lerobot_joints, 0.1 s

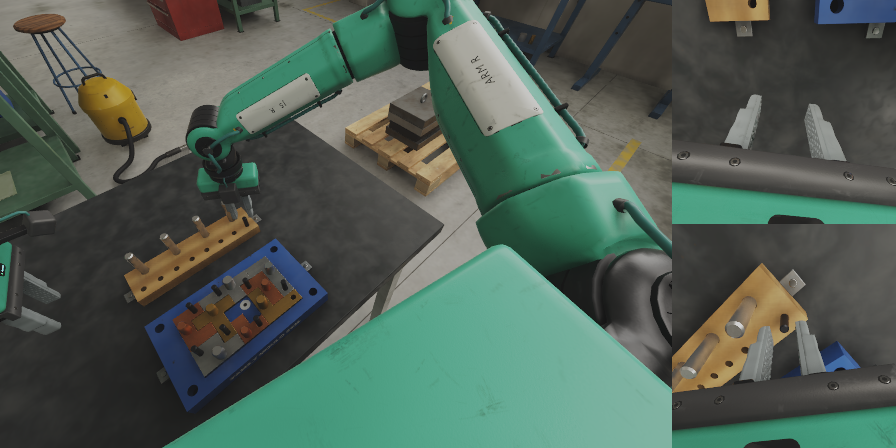R joints 105 20 -120 95 -77 64 88, 587 -63 72, 0 1 -100, -34 -94 -1, 24. L joints 88 59 -86 123 -90 92 -25, 476 260 148, 0 0 -100, -100 -1 0, 45. Torso joints 648. Base. Camera 120 -36 571, 52 -31 -79, -50 -86 0
{"right_j1.pos": 105.2, "right_j2.pos": 20.0, "right_j3.pos": -120.5, "right_j4.pos": 95.4, "right_j5.pos": -76.9, "right_j6.pos": 63.7, "right_j7.pos": 88.3, "right_grip.pos": 22, "left_j1.pos": 88.2, "left_j2.pos": 59.0, "left_j3.pos": -86.2, "left_j4.pos": 123.5, "left_j5.pos": -90.0, "left_j6.pos": 92.4, "left_j7.pos": -25.0, "left_grip.pos": 41, "t1.pos": 648.1, "forward.pos": 0.0, "left.pos": 0.0, "turn_left.pos": 0.0}

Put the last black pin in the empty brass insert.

{"right_j1.pos": 105.0, "right_j2.pos": 20.0, "right_j3.pos": -120.6, "right_j4.pos": 95.3, "right_j5.pos": -77.0, "right_j6.pos": 63.5, "right_j7.pos": 88.4, "right_grip.pos": 22, "left_j1.pos": 88.4, "left_j2.pos": 58.4, "left_j3.pos": -86.1, "left_j4.pos": 122.9, "left_j5.pos": -89.8, "left_j6.pos": 92.6, "left_j7.pos": -24.9, "left_grip.pos": 41, "t1.pos": 648.1, "forward.pos": 0.0, "left.pos": 0.0, "turn_left.pos": 0.0}
